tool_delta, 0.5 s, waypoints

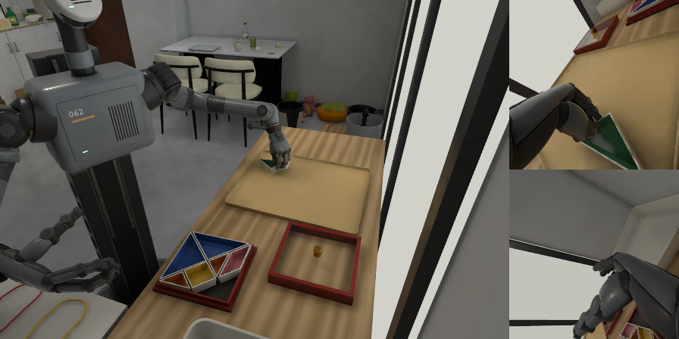R -284 393 407, 76 -17 62, 64 39 -67, 96, tips 17 -13 122, 29 106 123, 6 107 125, -18 107 121. L 80 727 1175, -2 100 2, -51 -3 86, 2, tips 17 -37 123, 24 -55 125, 6 -56 124, -13 -40 67. Base. Camera 766, -1 54 84, 100 2 0

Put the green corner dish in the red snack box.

R500500500t500500500 L500500489500500500498t505466482i498518492m500516492r500500497 B500500500
